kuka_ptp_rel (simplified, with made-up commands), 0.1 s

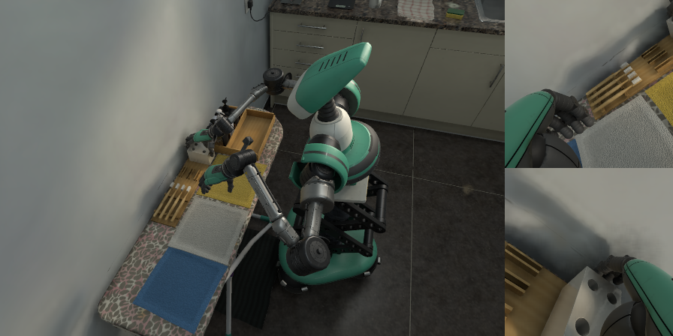R joints 101 18 -95 89 -139 73 -98, 632 29 819, 15 0 -99, 99 -1 15, 96, tips 15 -6 122, 21 113 118, 4 114 119, -12 119 114, -28 111 97. L joints 124 100 -76 137 90 -85 37, 401 324 1006, 1 0 -100, -100 0 -1, 59, tips 15 -10 124, 21 -84 125, 4 -84 125, -12 -84 122, -28 -86 109. Torso joints 148. Base. Camera 49 923 1903, 23 -61 -76, -95 -30 -5

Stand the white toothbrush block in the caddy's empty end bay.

R: PTP_REL {A1 0.23, A2 -0.22, A3 0.63, A4 -0.77, A5 2.03, A6 0.38, A7 -1.42}
R: GRIP(88.1)
R: SET_thumb({thumb_x 0.9, thumb_y 2.3, thumb_z 0.4})
L: GRIP(59.6)
